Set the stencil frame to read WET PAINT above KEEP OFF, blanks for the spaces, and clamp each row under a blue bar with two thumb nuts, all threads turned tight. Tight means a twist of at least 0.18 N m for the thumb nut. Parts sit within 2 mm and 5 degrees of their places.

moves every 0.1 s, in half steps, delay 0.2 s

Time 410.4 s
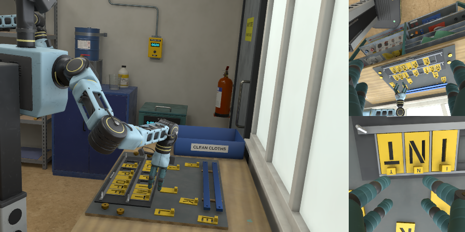C513 R492641574488599502511499599042t519471631i519529631m481529631r481471631e452576514 L360548654531594485544500590112t519566631i519434631m481434631r481566631e268511657

R624500402498504498500
R624498402498504498500
R622500402499506496500
R622502402
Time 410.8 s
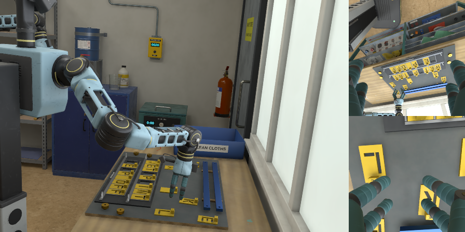C513 R513641559488599502514499599042t519471631i519529631m481529631r481471631e457573515 L360548654531594485544500590112t519566631i519434631m481434631r481566631e268511657

R608512413497504497500
R587526430
R559530451
R533520471497502497500
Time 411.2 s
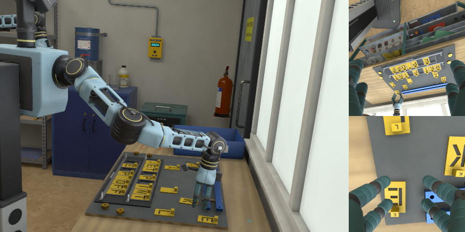C513 R532642544488599503516499599042t519471631i519529631m481529631r481471631e467570522 L360548654531594485544500590112t519566631i519434631m481434631r481566631e268511657

hold
hold
hold
hold
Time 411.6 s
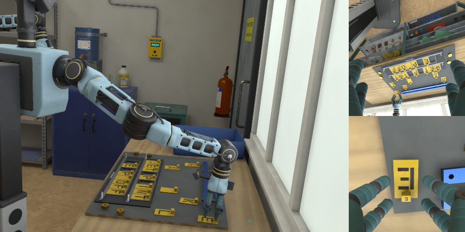C513 R540646538489599502517499599042t519471631i519529631m481529631r481471631e473569530 L360549654531594485544500590112t519566631i519434631m481434631r481566631e268511657

R498512498t500505500i500495500m500495500r500505500
R496522499
R496528499t500505500i500495500r500505500
R496524499t500505498i500492498m500493498r500507498
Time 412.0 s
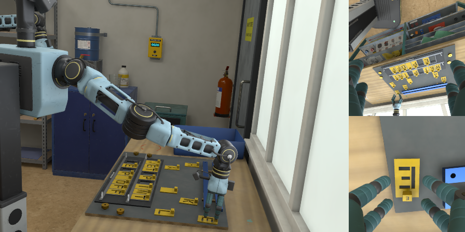C513 R540646538490599502517500599040t519472631i519528631m481528631r481472631e473569531 L360548654531594485544500590112t519566631i519434631m481434631r481566631e268511657

Rt500501500i500499500m500499500r500501500
R498506498
Rt500499501
hold
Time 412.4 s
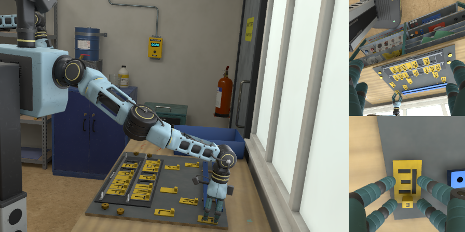C513 R540651538489599502517500599027t519478630i519521631m481522630r481478630e474570533 L360548654531594485544500590112t519566631i519434631m481434631r481566631e268511657

hold
hold
Rm500493501r500506501
Rm500487496r500513496
Rm500487496r500513496
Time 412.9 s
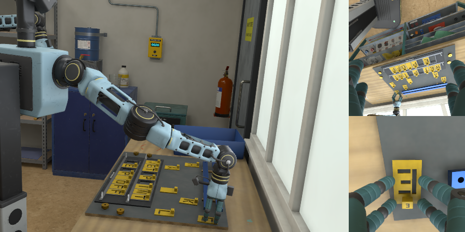C513 R540651538490599502517500599030t519477631i519523631m481523631r481477631e474570534 L360548654531594485544500590112t519566631i519434631m481434631r481566631e268511657

Rm500487495r500513495
Rm500487495r500513495
hold
hold
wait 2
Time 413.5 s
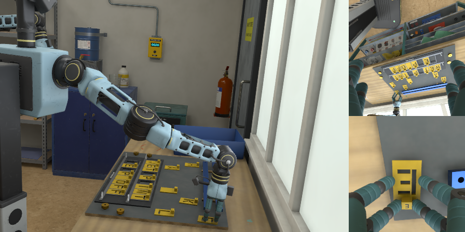C513 R540651538490599502517500599030t519477631i519523631m481513629r481486629e474570534 L360548654531594485544500590112t519566631i519434631m481434631r481566631e268511657

hold
R496498499
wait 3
R485468516
R469442535
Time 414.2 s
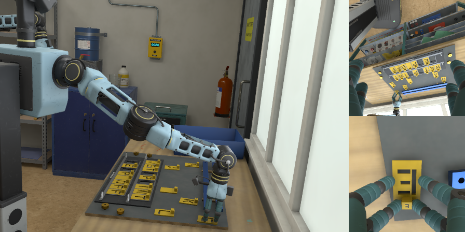C513 R540651538490599502517500599030t519477631i519523631m481513629r481486629e474570533 L360548654531594485544500590112t519566631i519434631m481434631r481566631e268511657

R441430566500498500500
R417438591
R401458611500496500500
R395476621
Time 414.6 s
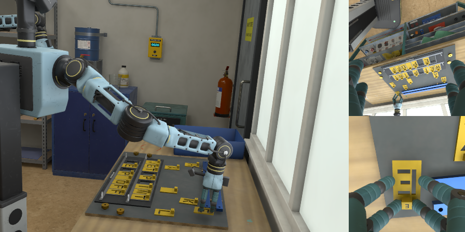C513 R535644544490599502517500599030t519477631i519523631m481513629r481486629e470569526 L360548654530594485544500590112t519566631i519434631m481434631r481566631e268511657

R394490625500496502500
R394496627
R392498627502496502500
R392498627502496502500
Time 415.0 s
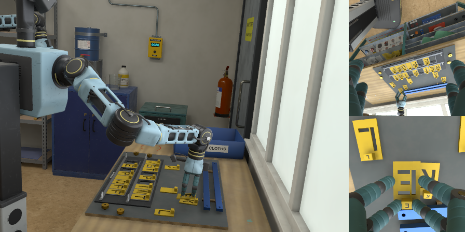C513 R519640563490600500515501599030t519477631i519523631m481513629r481486629e463571519 L360548654531594485544500590112t519566631i519434631m481434631r481566631e268511657

R392498627502496502500
R392498627502496502500
R392498627
R394498627502496502500
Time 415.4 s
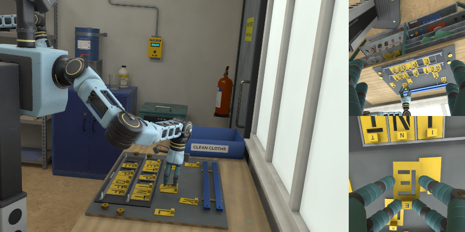C513 R502640584490600500513501599030t519477631i519523631m481513629r481486629e463574521 L360548654531594485544500590112t519566631i519434631m481434631r481566631e268511657

R394498627
R394498627502496502500
R394498627
R395498629504496501500
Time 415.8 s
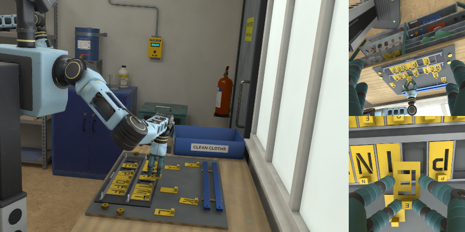C513 R485640604490599499511502599030t519477631i519523631m481513629r481486629e466578530 L360548654531594485544500590112t519566631i519434631m481434631r481566631e268511657

R395502629504496501500
R398510624
R414528604502496500500
R435544577
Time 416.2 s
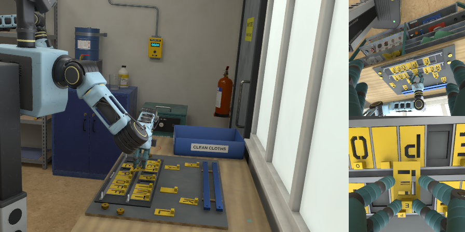C513 R468641624489599500509501600030t519477631i519523631m481513629r481486629e466587546 L360548654531594485544500590112t519566631i519434631m481434631r481566631e268511657

R461538545
R480524523502498500500
hold
hold
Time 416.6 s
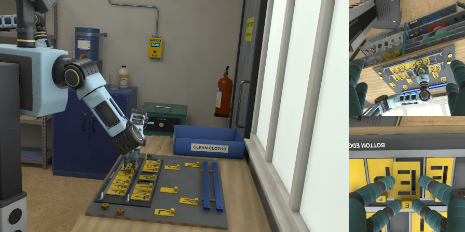C513 R458646636490599500508501600030t519477631i519523631m481513629r481486629e461593559 L360549655531594485544500590112t519566631i519434631m481434631r481566631e268511657

hold
hold
R500498498
R500498498500500502500
R503502497499500513500
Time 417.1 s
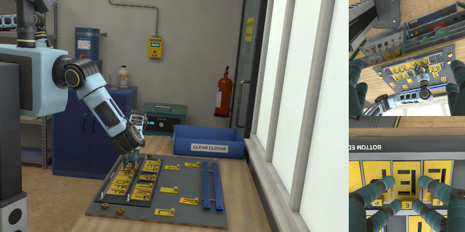C513 R457647637490599500507500600030t519477631i519523631m481513629r481486629e461594560 L360549655531594485544500590112t519566631i519434631m481434631r481566631e268511657

R506506499497500523500
R506508501497500525500
R502508502498500519500
R502508500
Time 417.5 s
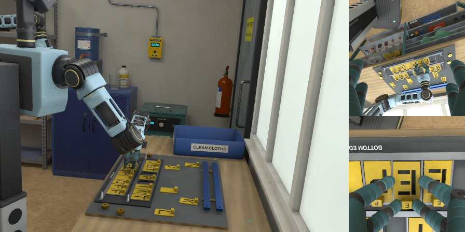C513 R458648637482598499507502600030t519477631i519523631m481513629r481486629e461594561 L360548654531594485544500590112t519566631i519434631m481434631r481566631e268511657

R500506498
R500504498
hold
hold
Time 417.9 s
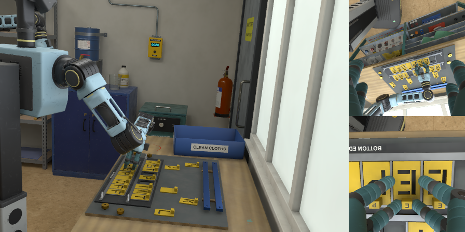C513 R458649637476597499507503600030t519477631i519523631m481513629r481486629e460594562 L360549655531594485544500590112t519566631i519434631m481434631r481566631e268511657

hold
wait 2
R500500498
R502500498
hold
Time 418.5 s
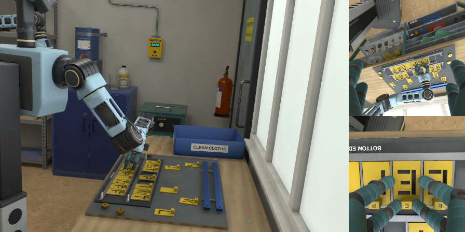C513 R458649637476597499507503600030t519477631i519523631m481513629r481486629e460594562 L360549654531594485544500590112t519566631i519434631m481434631r481566631e268511657

hold
hold
Rm500494498r500506498
R500498498m500501500r500501500
Rt500498500i500502500m500502500r500498500
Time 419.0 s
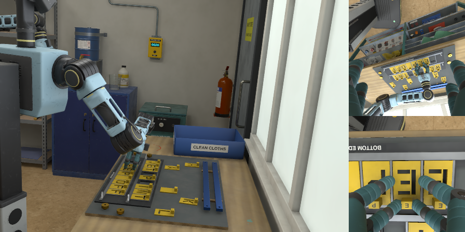C513 R458649637476597499507503600030t519477631i519523631m481513629r481486629e460594562 L360549655531594485544500590112t519566631i519434631m481434631r481566631e268511657

R500492498t500495500i500505500m500504500r500496500
R505472493t500493500i500507500m500511501r500489501
R513450485t500496500i500504500m500512501r500488501
R536448459500502498500m500510501
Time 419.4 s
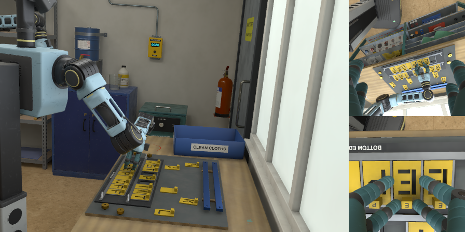C513 R458649637476597499507503600034t519475631i519525631m481516629r481484630e461594562 L360549655531594485544500590112t519566631i519434631m481434631r481566631e268511657

R561460434499504496500
R585478408499506496500
R600488395501506494500
R607494387501506494500r500499501e519454408
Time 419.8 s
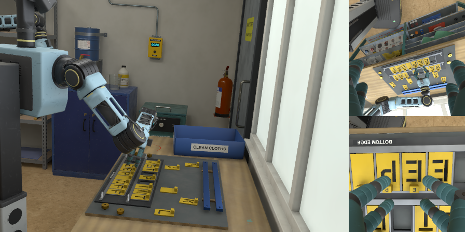C513 R463642632477597499508503600042t519471631i519529631m481527630r481473630e464591557 L360549655531594485544500590112t519566631i519434631m481434631r481566631e268511657

R608496385500504492500
R608498385500504492500
R608498385498504492500
R608498385498506492500
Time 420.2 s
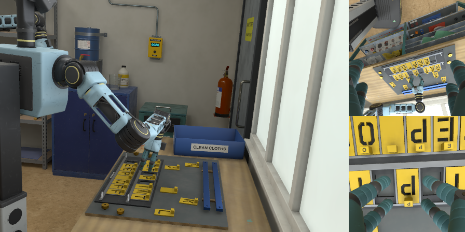C513 R480641615480598501512502599042t519471631i519529631m481528631r481471631e468584542 L360548654531594485544500590112t519566631i519434631m481434631r481566631e268511657

R608498385498506492500
R608500385500506492500
R608500383500506492500
R608502383498506492500
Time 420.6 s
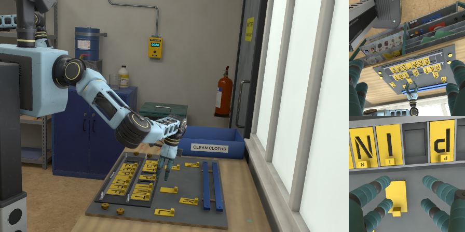C513 R498641597484599501515501599042t519471631i519529631m481528631r481471631e468576531 L360548654531594485544500590112t519566631i519434631m481434631r481566631e268511657

R603506388498506492500
R586522406
R564538429499504494500
R537534455
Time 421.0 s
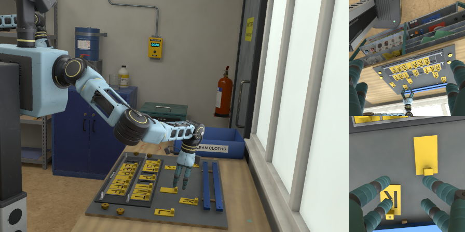C513 R516641579487599503518500598042t519471631i519529631m481528631r481471631e468572526 L360548654531594485544500590112t519566631i519434631m481434631r481566631e268511657

R517522476
hold
hold
hold
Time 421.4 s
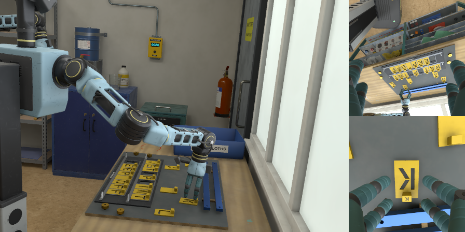C513 R525646570489599503519500598042t519471631i519529631m481528631r481471631e469572527 L360548654531594485544500590112t519566631i519434631m481434631r481566631e268511657

hold
hold
hold
R496498501
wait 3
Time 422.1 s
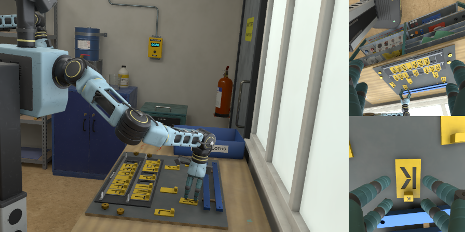C513 R525646570490599502519500598042t519471631i519529631m481528631r481471631e469573527 L360548654531594485544500590112t519566631i519434631m481434631r481566631e268511657

R498510500t500505500i500495500m500496501r500506500
R498522500
R498526502t500505500i500495500m500496501
R498524500t500505499i500492498m500493498r500508498
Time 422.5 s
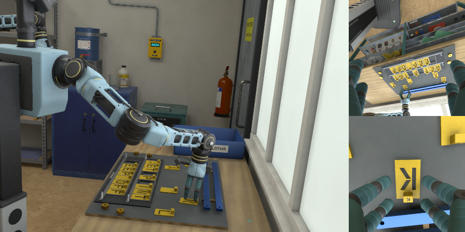C513 R525647570490599502519500598037t519473631i519527631m481527631r481474631e469573527 L360548654531594485544500590112t519566631i519434631m481434631r481566631e268511657

R500514500t500501500i500499500m500498500r500501500
R498508498r500499500
Rt500499500
Rm500501500
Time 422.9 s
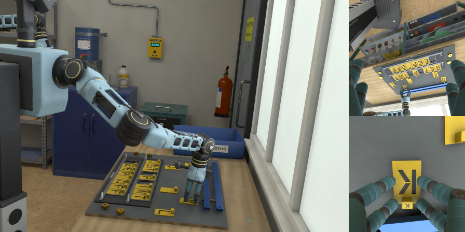C513 R525651570489599502519500598028t519477631i519521631m481522631r481479631e469574529 L360548654531594485544500590112t519566631i519434631m481434631r481566631e268511657

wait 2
Rm500493501r500507501
Rm500487496r500513496
Rm500487496r500513496
Rm500487495r500513495
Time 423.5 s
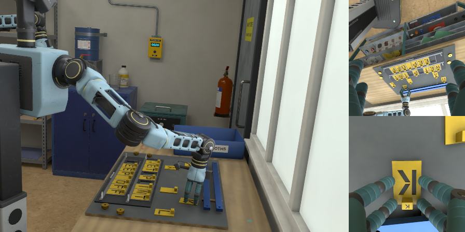C513 R525651570490599502519500598030t519477631i519523631m481520632r481480631e469574529 L360548654531594485544500590112t519566631i519434631m481434631r481566631e268511657

Rm500487495r500513495
hold
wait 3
R498464498
R498432498
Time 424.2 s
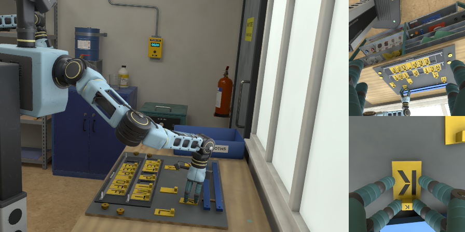C513 R525651570490599502519500598030t519477631i519523631m481514629r481487629e469574529 L360548654531594485544500590112t519566631i519434631m481434631r481566631e268511657

R498414498
R498422498
R498444498
R498466500
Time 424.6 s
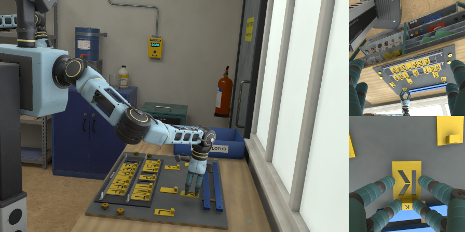C513 R525642570490599502519500598030t519477631i519523631m481514629r481487629e469572527 L360548654531594485544500590112t519566631i519434631m481434631r481566631e268511657

R498482500
hold
hold
hold
